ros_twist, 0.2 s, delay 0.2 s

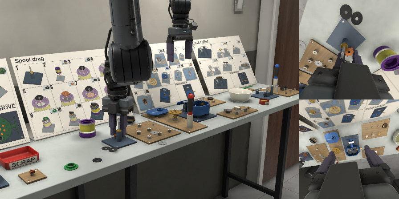R 379 -320 1033, 0 0 -100, 0 -100 0, 94. L 289 64 825, 0 0 -100, 87 50 0, 26. Camera -637 734 1254, 72 -64 -27, -66 -75 0

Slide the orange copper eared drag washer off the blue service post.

right_twist: {linear: {x: 0.000, y: 0.000, z: 0.000}, angular: {x: 0.00, y: 0.00, z: 0.00}}
right_gripper: {position: 0.094}
left_twist: {linear: {x: 0.073, y: -0.004, z: -0.037}, angular: {x: 0.00, y: 0.00, z: 0.00}}
left_gripper: {position: 0.023}
